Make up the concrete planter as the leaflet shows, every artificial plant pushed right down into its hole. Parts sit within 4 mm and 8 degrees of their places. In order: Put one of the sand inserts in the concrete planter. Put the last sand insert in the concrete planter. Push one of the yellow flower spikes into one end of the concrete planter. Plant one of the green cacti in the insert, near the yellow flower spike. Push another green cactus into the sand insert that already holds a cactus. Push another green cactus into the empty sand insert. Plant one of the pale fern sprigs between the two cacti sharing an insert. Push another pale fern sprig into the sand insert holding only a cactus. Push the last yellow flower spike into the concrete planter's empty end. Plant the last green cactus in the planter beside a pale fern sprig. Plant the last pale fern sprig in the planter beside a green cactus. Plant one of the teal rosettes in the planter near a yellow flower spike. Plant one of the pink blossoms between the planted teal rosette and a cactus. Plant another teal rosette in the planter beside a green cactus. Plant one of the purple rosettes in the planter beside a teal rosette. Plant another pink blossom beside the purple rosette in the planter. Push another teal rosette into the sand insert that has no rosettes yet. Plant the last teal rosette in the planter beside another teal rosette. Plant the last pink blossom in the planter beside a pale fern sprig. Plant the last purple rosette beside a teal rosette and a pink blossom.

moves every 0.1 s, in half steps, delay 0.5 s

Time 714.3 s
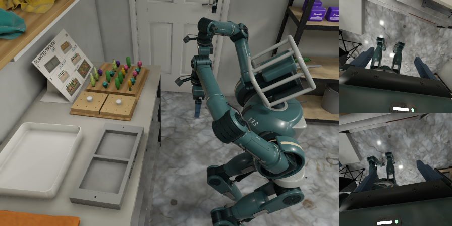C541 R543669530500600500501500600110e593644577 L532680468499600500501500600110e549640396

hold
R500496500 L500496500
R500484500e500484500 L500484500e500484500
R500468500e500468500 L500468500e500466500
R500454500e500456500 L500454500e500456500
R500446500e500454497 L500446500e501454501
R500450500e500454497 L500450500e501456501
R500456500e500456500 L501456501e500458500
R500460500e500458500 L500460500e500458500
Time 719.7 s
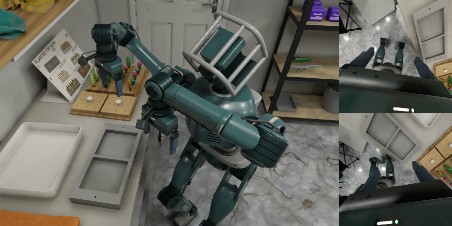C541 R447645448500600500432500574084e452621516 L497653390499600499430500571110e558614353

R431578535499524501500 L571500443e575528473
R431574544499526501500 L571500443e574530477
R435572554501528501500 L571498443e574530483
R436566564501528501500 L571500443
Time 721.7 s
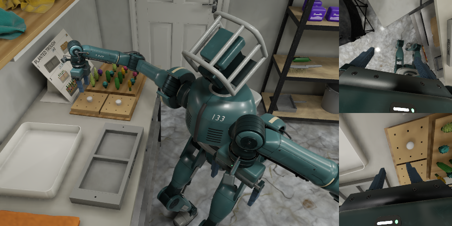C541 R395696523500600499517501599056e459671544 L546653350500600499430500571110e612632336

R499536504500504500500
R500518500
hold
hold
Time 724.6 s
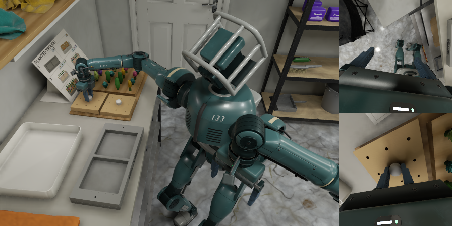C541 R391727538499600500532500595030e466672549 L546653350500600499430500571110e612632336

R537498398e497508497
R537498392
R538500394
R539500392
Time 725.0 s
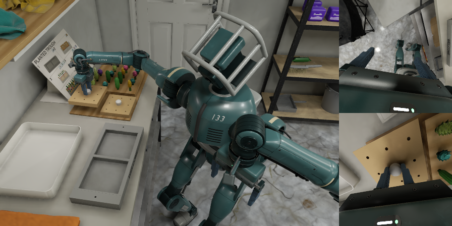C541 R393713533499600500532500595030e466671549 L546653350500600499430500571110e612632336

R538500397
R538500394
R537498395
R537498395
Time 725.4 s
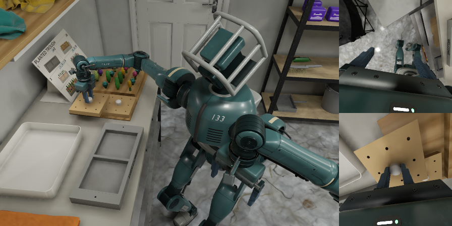C541 R400712513499600500532500595030e465671548 L546653350500600499430500571110e612632336

R535498397
R538498394
R538498394
R538498397e453474436
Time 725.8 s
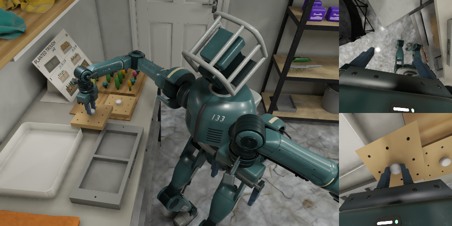C541 R408712491499600500532500595029e459668544 L546653350500600499430500571110e612632336

R537500398e453470428
R537498398e456470422
R538498397e459474414
R537498395e463478410
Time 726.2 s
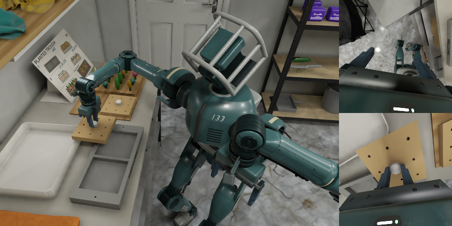C541 R416712469499600501532500595029e450664535 L546653350500600499430500571110e612632336

R535500397e469480404
R537502398e476480402
R534504409e484484414
R528506421e490490425
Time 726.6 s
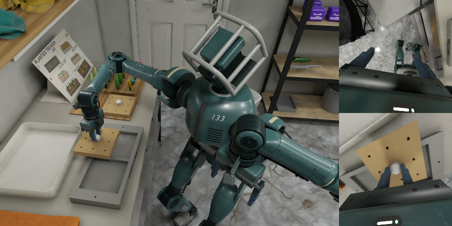C541 R423712447499600501532500595029e440658520 L546653350500600499430500571110e612632336

R518508448
R510508470
R504506487
hold
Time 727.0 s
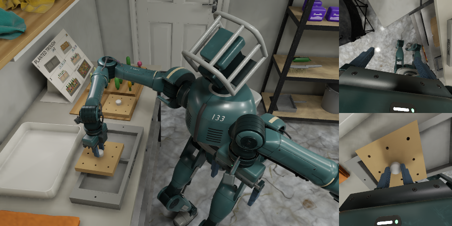C541 R431712425499600501532500595029e433654500 L546653350500600499430500571110e612632336

R500498500
hold
hold
hold
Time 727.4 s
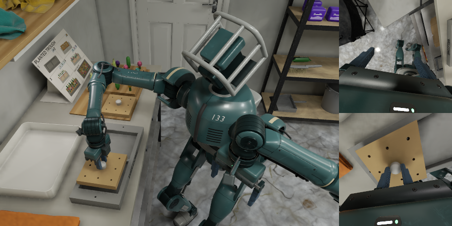C541 R435714413499600500532500595029e431653488 L546653350500600499430500571110e612632336

hold
R501496501
hold
R500498500
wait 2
R501508501500498500500
R501520501500496500500
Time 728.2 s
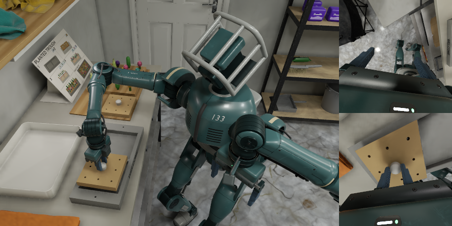C541 R435714413499600500532500595029e431653487 L546653350500600499430500571110e612632336

R500528503
R499530501
R500530500
R500528500
R501522499
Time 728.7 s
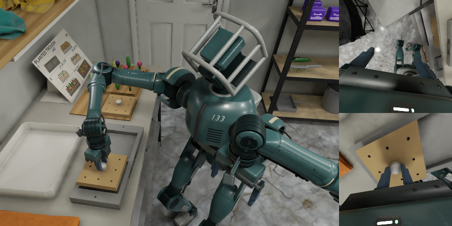C541 R435715413499600500531500595029e431653487 L546653350500600499430500571110e612632336

R500518500499500501500
hold
hold
hold
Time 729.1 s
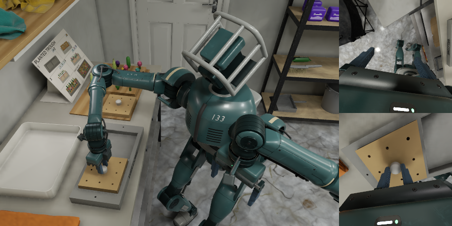C541 R435721413499600500530500595029e431656487 L546653350500600499430500571110e612632336

R500506500500500500510
hold
R500502500
hold
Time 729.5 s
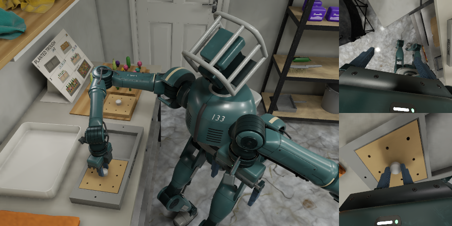C541 R435724413498600500530500595029e431657487 L546653350500600499430500571110e612632336

R500496500
R500482500
R500464503
R500450514500498500500
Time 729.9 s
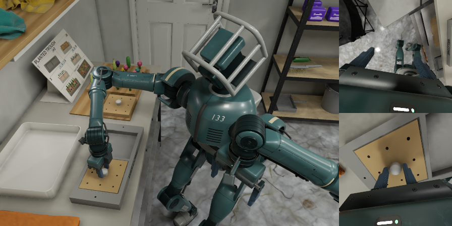C541 R435725413499600500530500595039e431658487 L546653350500600499430500571110e612632336

R499446533
R497462565500498500500e510484566
R497484591499498499500
R496498606499496499500
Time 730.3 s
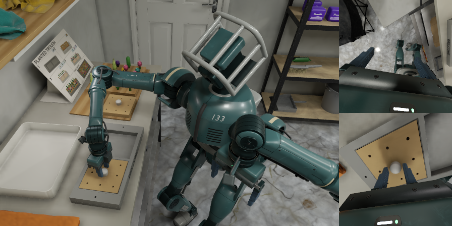C541 R435723413498600500530501595039e431657487 L546653350500600499430500571110e612632336

R496500609501496499500
R497500610503496500500
R496500612503496500500
R496500612500496500500
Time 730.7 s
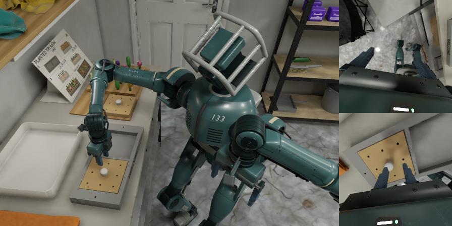C541 R435714423498600500529501596039e432654495 L546653349500600499430500571110e612632336

R497500613501494499500
R497500610501494499500
R496500612501496499517
R495500613501496499500e589544572
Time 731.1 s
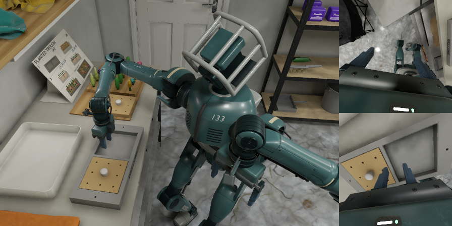C541 R435714445499600499526501597039e439658518 L546653350500600499430500571110e612632336

R496502612503494500500e591544562
R496502612
R497502613501496499500e593516545
R496500612501496499500e592488541
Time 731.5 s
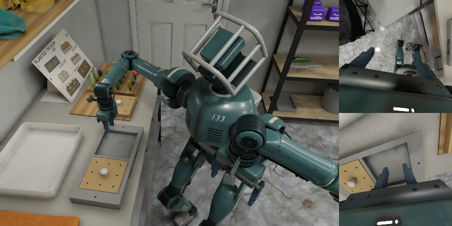C541 R434714469500600499522501598039e453666539 L546653350500600499430500571110e612632336

R496500612501496501500e588466534
R495500610501496501500e579476525
R496502609500496500500
R496506600501496499500
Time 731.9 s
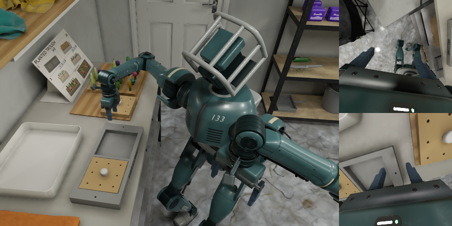C541 R434714492500600499519501598056e472674552 L546653350500600499430500571110e612633336

R497508585
R499508558
R499510535
R499508516
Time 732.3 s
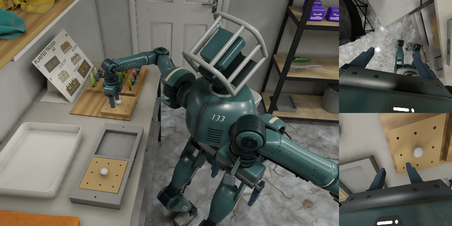C541 R433714515500600499516501599056e491671560 L546653350500600499430500571110e612632336

hold
hold
hold
hold
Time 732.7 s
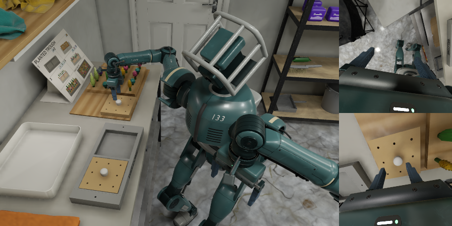C541 R433716531501600499514501599056e500670561 L546653350500600499430500571110e612632336

hold
R500500497
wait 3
R501516501e501512499
R503532500
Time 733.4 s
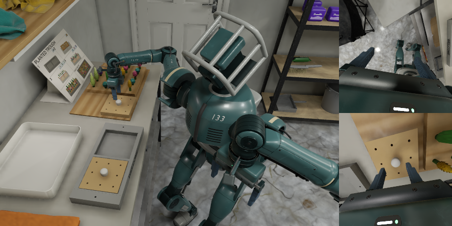C541 R432717532500600499515501599056e501670561 L546653350500600499430500571110e612632336

R503548500
R501554501
R501546501500500503500
R500530500
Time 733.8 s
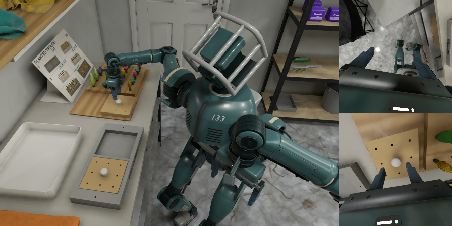C541 R432717532500600499514501599056e501670561 L546653350500600499430500571110e612632336

R500516500
hold
hold
R500498500500500500460
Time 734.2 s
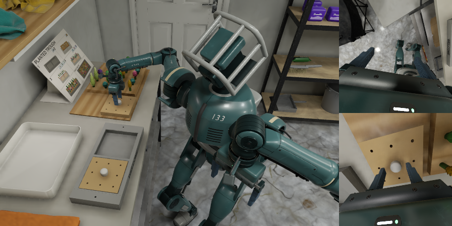C541 R433727532501600499515500599056e502672561 L546653350500600499430500571110e612632336

R500498500500500500460
R500500500500500500460
R500500500500500500460e499508499
R500500500500500500467
